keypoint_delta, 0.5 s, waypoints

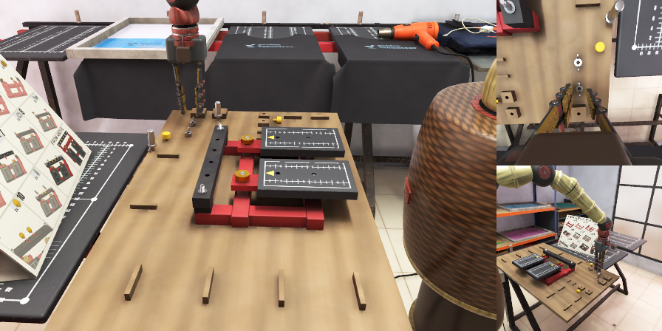R -151 390 999, 0 100 0, -100 0 6, 30. Camera 461, 0 50 87, 100 1 0

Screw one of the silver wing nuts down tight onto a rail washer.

R500535499479500501519500499
